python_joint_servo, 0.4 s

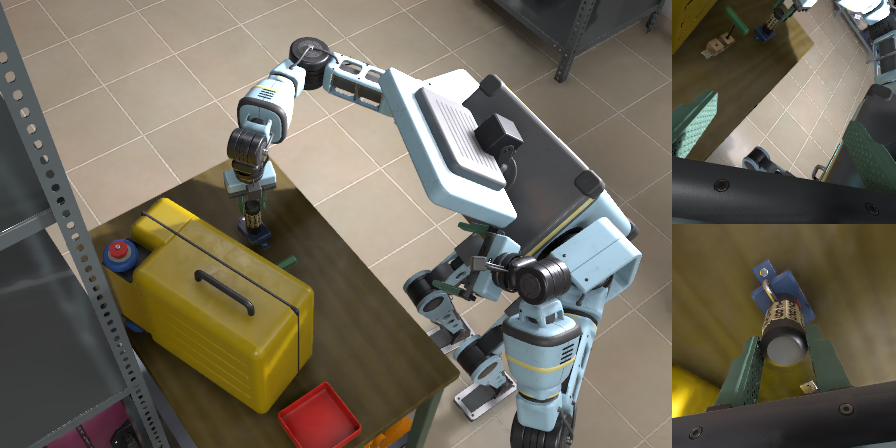R joints 134 62 -92 101 -86 93 143, 531 -357 114, 0 1 -100, -97 23 0, 37. L joints 111 37 -13 136 -70 92 54, 342 116 376, 20 -81 -55, -77 -47 42, 110. Torso joints 243. Base. Camera 1002 672 1630, -33 -48 -82, -85 53 4
right.servo_j([2.344, 1.078, -1.613, 1.770, -1.494, 1.620, 2.491])
right.gripper.move(0.037)
left.servo_j([1.938, 0.647, -0.227, 2.368, -1.221, 1.601, 0.938])
left.gripper.move(0.110)
torso.move(0.243)
base.move(0.000, 0.000, 0.000)

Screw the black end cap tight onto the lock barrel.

right.servo_j([2.324, 1.070, -1.615, 1.757, -1.499, 1.620, 2.288])
right.gripper.move(0.047)
left.servo_j([1.907, 0.652, -0.224, 2.380, -1.230, 1.596, 0.928])
torso.move(0.249)
